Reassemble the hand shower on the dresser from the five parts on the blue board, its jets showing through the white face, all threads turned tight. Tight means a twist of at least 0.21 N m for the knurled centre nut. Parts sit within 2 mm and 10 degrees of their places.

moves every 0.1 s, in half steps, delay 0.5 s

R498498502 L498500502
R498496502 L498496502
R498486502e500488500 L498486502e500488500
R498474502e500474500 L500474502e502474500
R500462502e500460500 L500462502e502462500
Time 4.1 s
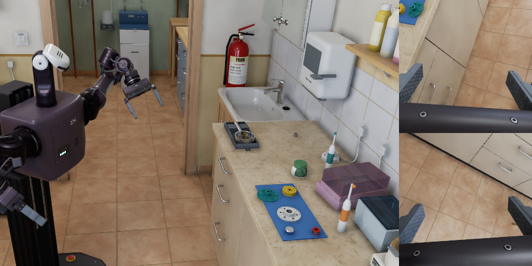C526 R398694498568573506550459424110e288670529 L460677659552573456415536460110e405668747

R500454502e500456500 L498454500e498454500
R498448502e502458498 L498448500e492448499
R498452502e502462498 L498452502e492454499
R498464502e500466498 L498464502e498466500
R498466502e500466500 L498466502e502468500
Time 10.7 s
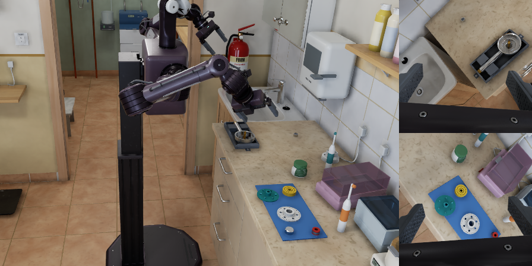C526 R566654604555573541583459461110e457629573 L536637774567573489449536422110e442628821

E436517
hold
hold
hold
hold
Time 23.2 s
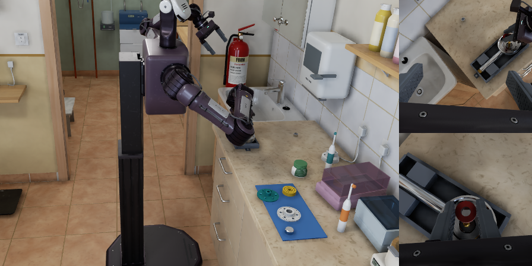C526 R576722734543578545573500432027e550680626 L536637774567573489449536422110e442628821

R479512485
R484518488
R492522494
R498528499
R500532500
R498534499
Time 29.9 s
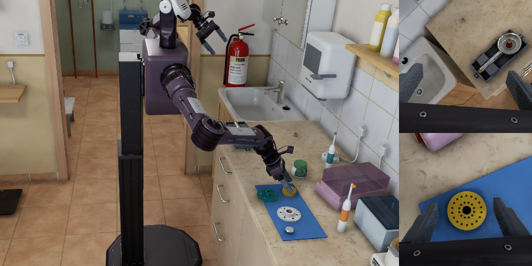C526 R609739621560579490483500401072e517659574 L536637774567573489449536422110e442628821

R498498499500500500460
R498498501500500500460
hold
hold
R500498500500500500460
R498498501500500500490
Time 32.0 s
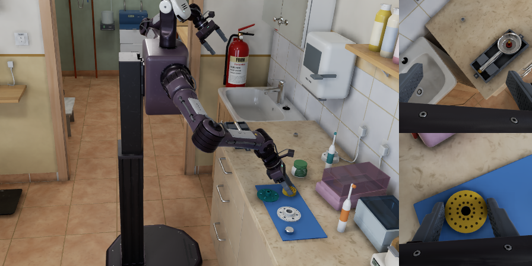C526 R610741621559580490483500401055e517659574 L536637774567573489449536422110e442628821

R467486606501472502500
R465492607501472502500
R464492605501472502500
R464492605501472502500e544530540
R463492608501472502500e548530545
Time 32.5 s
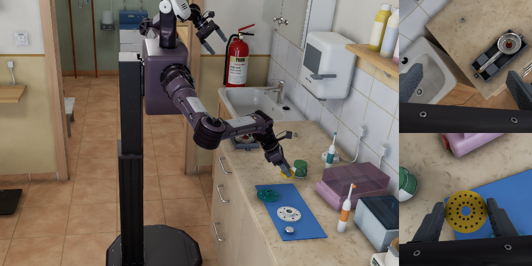C526 R604724638560580498498499400055e521659575 L536637774567573489449536422110e442628821

R464492605500474500500e545532552
R464494605500474500500
R463496606500472500500
R463494606502472499500
R464496603502474499500
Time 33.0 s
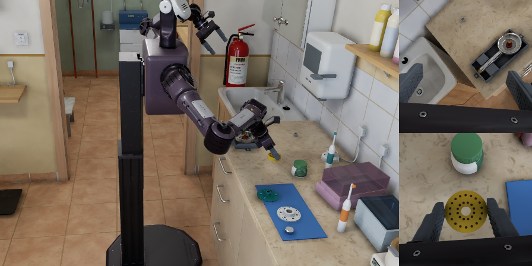C526 R596722664557581513522500402055e531667585 L536637774567573489449536422110e442628821

R464498603502472499500
R463498606502472499500
R462498606501472498500
R463500601501474498500
R466502588501476498500
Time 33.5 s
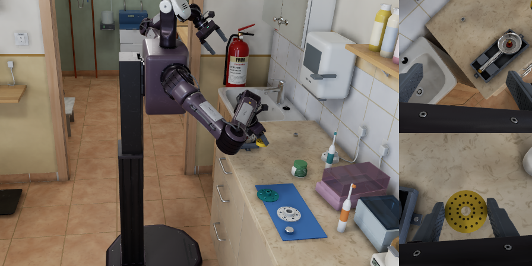C526 R586721694552581527546500411055e542676603 L536637774567573489449536422110e442628821

R472504572502480499500
R481512545502488499500
R491518519502494499500
R497512503
hold
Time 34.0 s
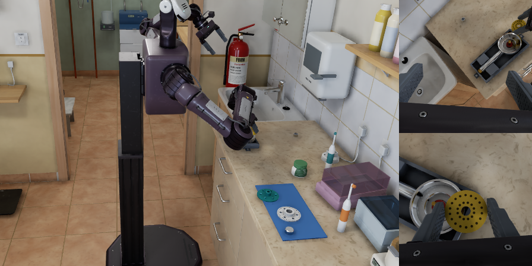C526 R576721723544580540568500426055e549680622 L536637774567573489449536422110e442628821

hold
R498498499
hold
hold
R497498497
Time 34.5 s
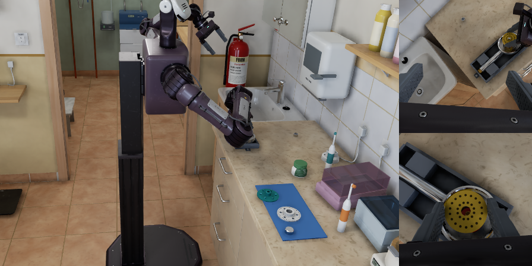C526 R573724732541580545573500432055e549681625 L536637774567573489449536422110e442628821

R496498495
hold
hold
hold
R499514498
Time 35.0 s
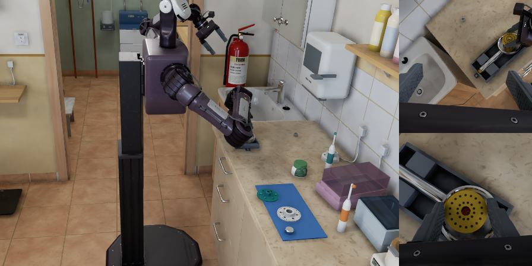C526 R573724732541580545573500432055e549681625 L536637774567573489449536422110e442628821

R501528496
R501532496
R499534496
R499534498
R498530499
R497524497
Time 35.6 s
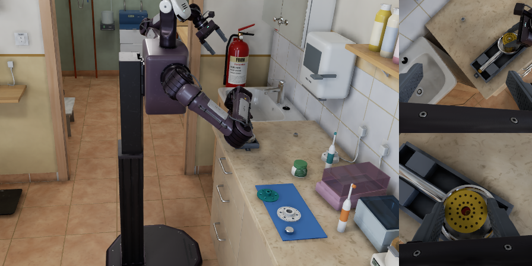C526 R573727732541580544573500432055e548682624 L536637774567573489449536422110e442628821

R499520496
hold
hold
hold
R498502499500500500510
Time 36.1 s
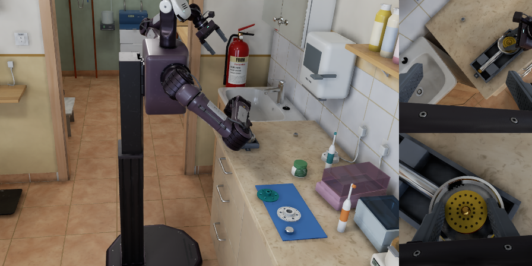C526 R573736732541580544573500432055e547683622 L536637774567573489449536422110e442628821

R498502499500500500506
hold
hold
R498496499
R498472499
R499444496500500500470
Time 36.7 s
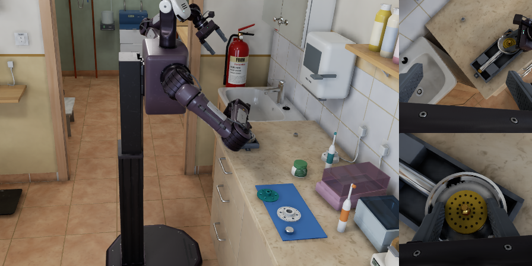C526 R573737731541579545573500432055e547683621 L536637774567573489449536422110e442628821

R500428484500504500500
R501426466500508500500
R506452432498518501500
R510482400499528502500
R510498385499530502500
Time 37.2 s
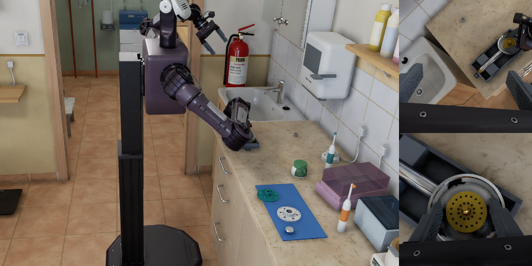C526 R573732731541579545573500432047e547683622 L536637774567573489449536422110e442628821

R510500383499530502500
R508502384499532502500e481466429
R508502386499532502500e479458429
R508502386498532501500e466464428
R508502386498530501500
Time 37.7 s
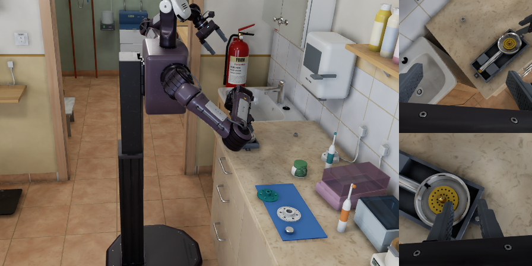C526 R576722708549580535557501418031e545680612 L536637774567573489449536422110e442628821

R508504384499530502500
R508504386499530502500
R506504386498530501500
R506504386499532498500
R507506388499532498500
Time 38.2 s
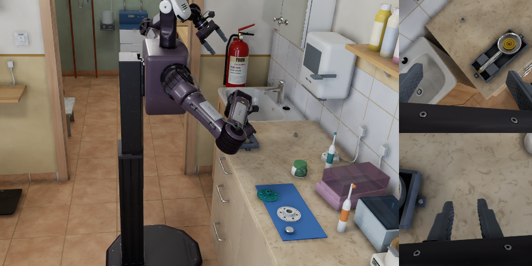C526 R578722680555581520534500406031e536670591 L536637774567573489449536422110e442628821

R507508388499530498500
R506508386499530498500
R507510388499530498500
R506514395499528498500
R503518404499526498500
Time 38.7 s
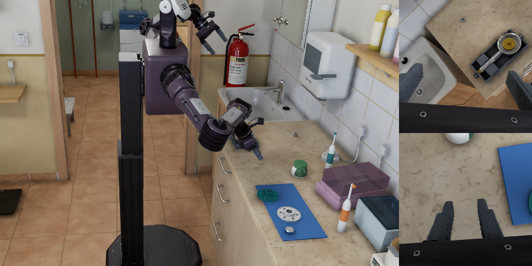C526 R581724649558581503504500400031e519657574 L536637774567573489449536422110e442628821

R502526431499518498500
R502532460499510498500
R498522484
hold
hold
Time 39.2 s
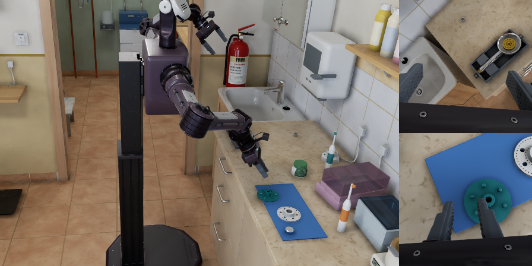C526 R583728619558581486477500403031e505641567 L536637774567573489449536422110e442628821

R498498501
R498500501
R500506500501494502500
R504514501501484502500
R506518500500478500500
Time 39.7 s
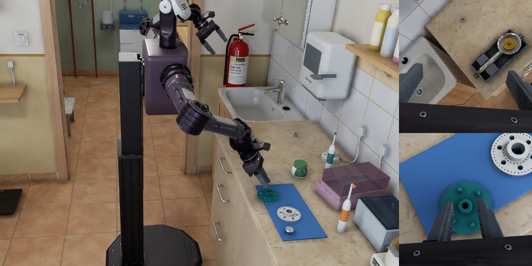C526 R583732614558580484473500404031e504640567 L536637774567573489449536422110e442628821

R506518498499476498500
R506518498499476498500
R506520498502480499500
R506522500502488499500
R504522501500494500500
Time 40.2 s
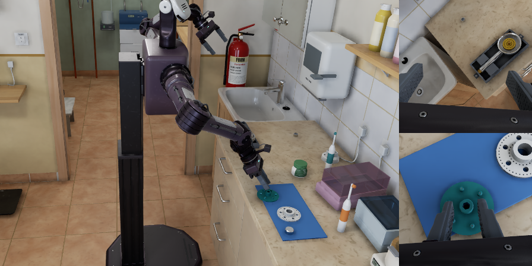C526 R585735614558581489482500402031e503639567 L536637774567573489449536422110e442628821

R501514502
hold
hold
R498498501500500500469
hold
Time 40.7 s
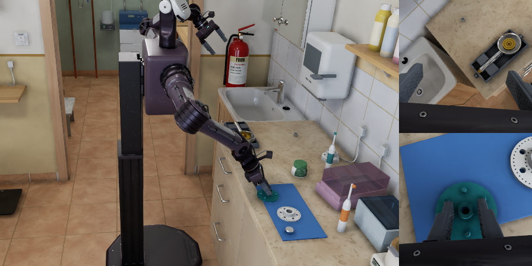C526 R587741614559580499498500400031e503640567 L536637774567573489449536422110e442628821

hold
hold
hold
hold
hold
hold
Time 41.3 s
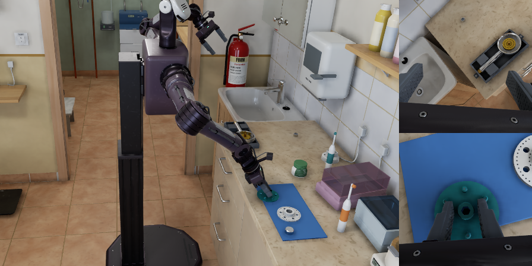C526 R587742614559581499498500400031e503641567 L536637774567573489449536422110e442628821

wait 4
R497470503
R496440509
R496424530500496500500
R493424558500490500500
R490448586499484502500
R489474603499482502500
